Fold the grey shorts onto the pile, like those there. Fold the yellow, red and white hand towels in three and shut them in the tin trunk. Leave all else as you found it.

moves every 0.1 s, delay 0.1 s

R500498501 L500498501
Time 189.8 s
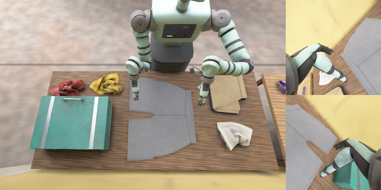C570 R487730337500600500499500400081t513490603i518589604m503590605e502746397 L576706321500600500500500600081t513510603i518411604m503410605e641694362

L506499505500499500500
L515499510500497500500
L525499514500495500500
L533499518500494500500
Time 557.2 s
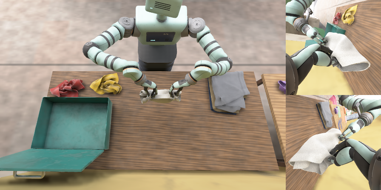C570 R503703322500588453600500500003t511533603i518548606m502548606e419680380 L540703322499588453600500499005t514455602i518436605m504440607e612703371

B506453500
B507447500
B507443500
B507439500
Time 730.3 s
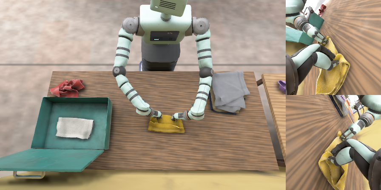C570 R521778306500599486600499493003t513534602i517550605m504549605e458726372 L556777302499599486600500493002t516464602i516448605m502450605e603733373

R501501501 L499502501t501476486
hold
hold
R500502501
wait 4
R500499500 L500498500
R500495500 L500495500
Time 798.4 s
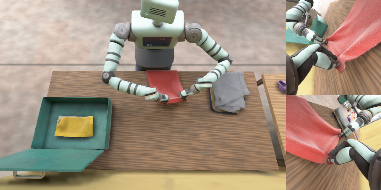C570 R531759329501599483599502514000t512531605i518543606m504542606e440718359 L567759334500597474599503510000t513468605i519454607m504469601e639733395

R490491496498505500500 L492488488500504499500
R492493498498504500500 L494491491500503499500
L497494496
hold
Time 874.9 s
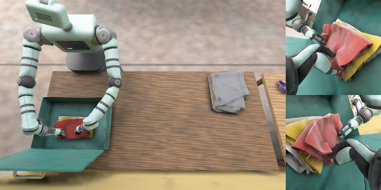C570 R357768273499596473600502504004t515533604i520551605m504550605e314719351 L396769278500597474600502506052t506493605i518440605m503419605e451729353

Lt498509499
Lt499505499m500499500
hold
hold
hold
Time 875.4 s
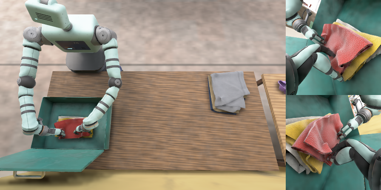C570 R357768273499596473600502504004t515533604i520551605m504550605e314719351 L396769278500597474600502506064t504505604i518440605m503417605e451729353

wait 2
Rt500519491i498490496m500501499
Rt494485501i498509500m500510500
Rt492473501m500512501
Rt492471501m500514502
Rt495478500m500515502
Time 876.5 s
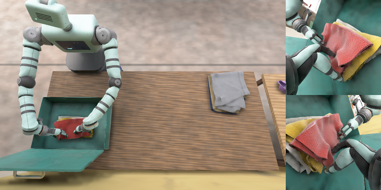C570 R357768272499596473600502504057t505498604i518559605m504577606e314719351 L396769278500597474600502506064t504505604i518440605m503417605e451729353

hold
hold
hold
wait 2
R500497504
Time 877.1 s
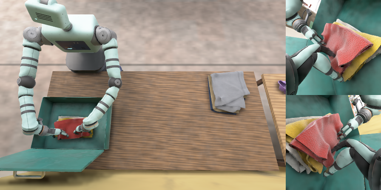C570 R357768272499596473600502504063t504495604i518559605m504583605e314719351 L396769278500597474600502506064t504505604i518440605m503417605e451729353

hold
hold
hold
hold
hold
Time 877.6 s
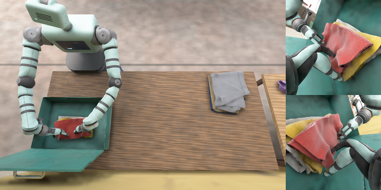C570 R357767273499596473600502504064t504495604i518560605m504583605e314719351 L396769278500597474600502506064t504505604i518440605m503417605e451729353

hold
R499493504 L500493503
R499488505 L501488504
R499486506 L501485505
R499485507 L501485505
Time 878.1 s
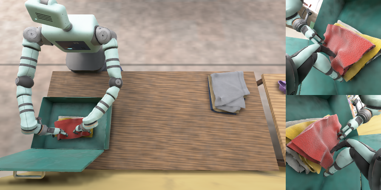C570 R357765274499596473600502504064t504495604i518560605m504583605e312718351 L396766279500597474600502506064t504505604i518440605m503417605e453728353

R499486507500500499500 L500485504
R499491504 L500490503
hold
hold
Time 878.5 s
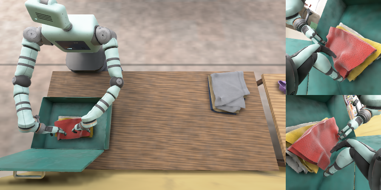C570 R357760275500596472600501504064t504495604i518560605m504583605e308717352 L396762280500597474600502506064t504505604i518440605m503417605e455727353

hold
R500492504 L500492503
R501486507500501500500 L500486505500501500500
R501482510 L500482507
R501480512501501499500 L500480508500502499500
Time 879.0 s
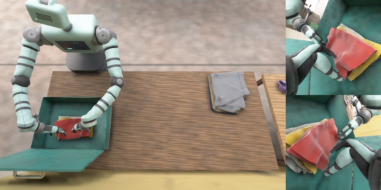C570 R357757276499596473600501503064t504495604i518560605m504583605e304716352 L396758281500597474600502505064t504505604i518440605m503417605e456725353

R501479513501502499500 L501479509
R501480513501502500500 L501479510500502500500
R501481514501501500500 L500479510
R501481515 L501480510500501500500
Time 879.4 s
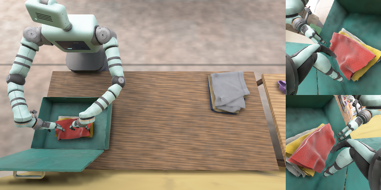C570 R358749281499596474600501500064t504495604i518560605m504583605e298713353 L396750284500597474600501502064t504505604i518440605m503417605e459722353

R500482516 L501481512500502500500
R500483517 L501481513
R501484518500501499500 L500482513500501499500
R501486517 L501485512500501499500
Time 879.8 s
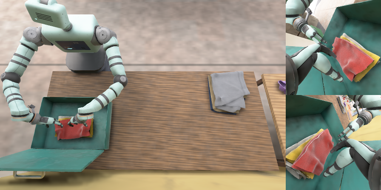C570 R358741288499597474600501500064t504495604i518560605m504583605e292711355 L396742289500597474600501501064t504505604i518440605m503417605e463719353

R500489514 L501488511500501500500
R500492510 L501491508
R500495506 L500494505
hold
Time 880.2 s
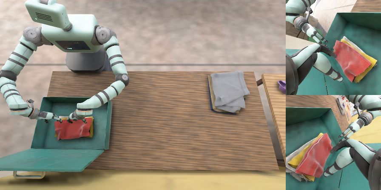C570 R358738293500596474600500499064t504495604i518560605m504583605e289710357 L397738293500597474600500500064t504505604i518440605m503417605e465717354

hold
hold
hold
R501499501
R501499500
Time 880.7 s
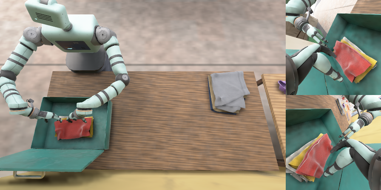C570 R358738293500597474600500499064t504495604i518560605m504583605e289710356 L397738293500597474600500500064t504505604i518440605m503417605e465717354

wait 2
R500498501
hold
R500499501500501500500t509502501i500498500m500497500 L500499501t509498500i500501500m500503500
R499500499501503500500t509507501i500492500m500491500 L501500499501498500500t509493500i500507500m500509500
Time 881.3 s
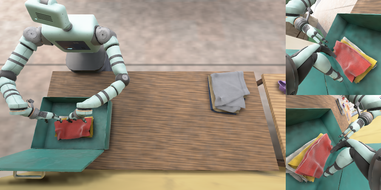C570 R358738293500597474600500499063t506495604i518559605m504582605e289710356 L397738293500597474600500500063t505504604i518440605m503417605e465717354

R498502496501505499500t507511500i500490500m500488500 L502502497501495501500t507489500i500510500m500512500
R497503494501508498500t502510500i500495500m500488500 L502504495502492502500t503488500m500512500
R496505493502510498500t501509500i500496500m500488500 L502505495502490502500t501487500i500504500m500512500
R496506493503511498500t500511500i500498500m500488500 L502505495502489502500t500487500i500502500m500512500
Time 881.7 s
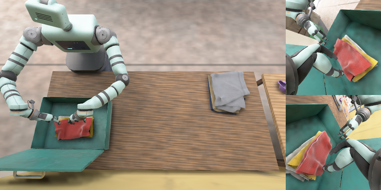C570 R357740290499597477599498487040t513507605i518551605m504568605e289710356 L398740290501597477599502511038t513491604i518450605m503431605e465718354

R497506493502511498500t500511500m500488500 L502506494502489502500t500488500m500512500
R497506493502511498500t500511500m500488500 L502507494502490502500t500489500m500512500
R497506493502511498500t500512500m500488500 L502507495502490503500t500489500m500512500
R497506493502511498500t500512500m500495500 L502506495502489503500t500490500m500505500
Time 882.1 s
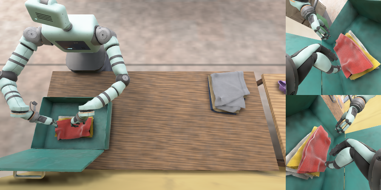C570 R356743287499598480596496473022t513518605i518549605m504556605e289711357 L398743288501598480597504525020t513479604i518450605m503444605e465719354

R497507493502511498500t500506500m500495500 L502506495503489502500t500496500m500505500
R497507493502511498500t500506500e503501499 L501507495503489502500t500496500
R498507494502510497500t500504498i500497499e503500499 L501508495502489502500t500497499i500502499m500502499
R498507494502510498500t501510497i500493498m500496499e504502498 L501508495502490502500t501489496i499508497m500504498
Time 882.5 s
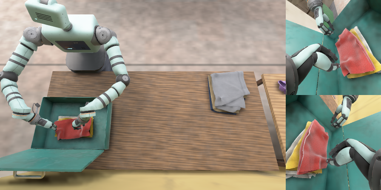C570 R354747283499599485589494455008t513528605i518549605m504549605e289712357 L399747285500599485590506543009t513472604i518451605m503451605e465721355

R498507494502510498500t500502500i501500500m499500500 L501508496502491502500t500498500i500501500m500501500
R498508494502510499500t500499501i500502501m500501500 L501508496502491501500t501493498i500503499m500503499
R499508494503509499500i500504501 L501508495503491501500t501488496i500506498m500504499
R499508494503508499500m500501500 L501508496503491500500t500504501i500497501m500498500
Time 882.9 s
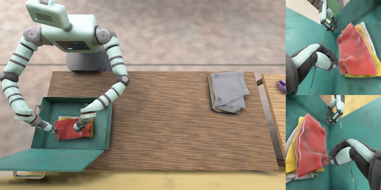C570 R353752280500599489581494442006t513530604i518548605m504549605e291713356 L399752282500599489583506555000t513464602i518455603m503454604e464723355

R499509494502508499500 L501509497502491500500m500497501
R499510495502509500500 L500509496502491501500
R499510495503509500500 L500510496503492501500
R499509496503508499500 L500509497503492500500
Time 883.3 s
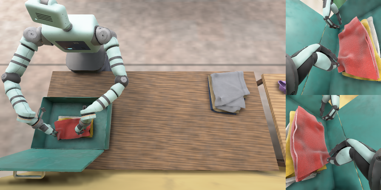C570 R353757277499600494573496432007t513530605i518549605m503549605e294714355 L399757280500600494575504566007t513470604i517451605m503451605e462724354

R499509496502507499500 L501508498502492500500
R499507497501506500500 L500506498501494501500
R500504499501505500500 L500505499501496501500
hold
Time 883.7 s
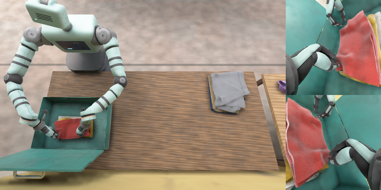C570 R353760275500600496566498425007t513530605i518549605m503549605e296715354 L399760279500600497568503573007t513471604i517451605m503451605e461725354

R500499501
R500498501
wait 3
L500498502
hold
hold
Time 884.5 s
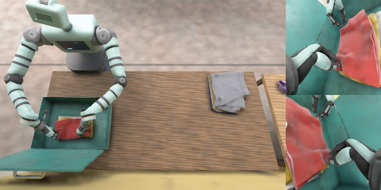C570 R353760275500600496566498425007t513530605i518549605m503549605e296715354 L400761279500600497568503573007t513471604i517451605m503451605e461725354

R500503502 L500503502
R501507503 L500508502
R501509503 L499510501
R501509502 L499510501
